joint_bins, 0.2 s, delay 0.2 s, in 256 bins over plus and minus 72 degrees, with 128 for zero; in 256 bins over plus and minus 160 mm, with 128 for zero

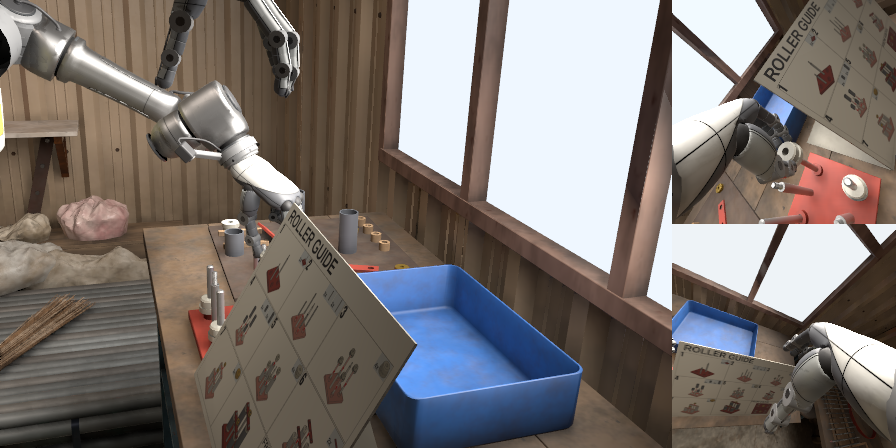R joints 66 82 -28 98 -101 91 -147, 596 -373 470, 0 0 -100, 100 -6 0, 104, tips 9 -10 133, 25 112 135, 7 113 135, -11 113 131. L joints 60 20 -64 105 30 -87 66, 616 -94 167, 0 1 -100, -93 35 0, 28, tips 15 -29 134, 26 -72 135, 7 -73 135, -11 -47 60. Torso joints 782. Base. Camera 715 -1088 569, 0 94 -33, 100 1 4

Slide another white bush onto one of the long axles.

128 128 128 128 128 128 128 255 128 128 128 128 128 128 128 128 128 128 128 128 125 127 126 126 125 131 128 32 128 128 127 128 128 128 128 128 128 128 128 128 128 128 128 128
